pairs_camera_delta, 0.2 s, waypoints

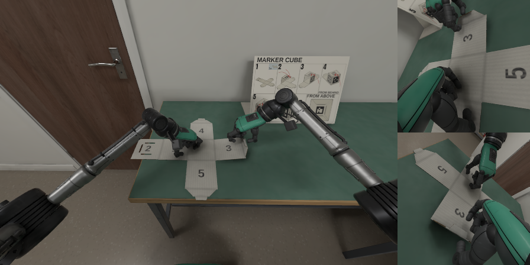R 171 41 580, -2 72 69, -100 -3 1, 27, tips 16 18 106, 16 77 108, 6 43 74, -10 40 66, -21 39 60. L -43 81 581, -5 75 66, -83 34 -45, 27, tips 16 -18 107, 16 -77 108, 6 -44 74, -10 -41 66, -21 -39 60. Base. Head 0 34. Camera 1259, 0 -72 -69

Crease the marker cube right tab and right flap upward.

R: position x=+8 y=-3 z=+12 rotation rx=+0.0 ry=-5.2 rz=+5.4 grip=+1 thumb thumb_x=+0 thumb_y=+0 thumb_z=+0 index index_x=+0 index_y=+0 index_z=+0 middle middle_x=+0 middle_y=+0 middle_z=+0 ring ring_x=+0 ring_y=+0 ring_z=+0 little little_x=+1 little_y=+0 little_z=+0 | L: position x=+0 y=+8 z=+7 rotation rx=-1.0 ry=-0.9 rz=+0.8 grip=+7 thumb thumb_x=+0 thumb_y=+0 thumb_z=+0 index index_x=-3 index_y=-13 index_z=+5 middle middle_x=+0 middle_y=+0 middle_z=+0 ring ring_x=+0 ring_y=+0 ring_z=+0 little little_x=+0 little_y=+0 little_z=+0 | base forward=+0 left=+0 turn_left=+0.0 | head pan=+0.1 tilt=+0.0
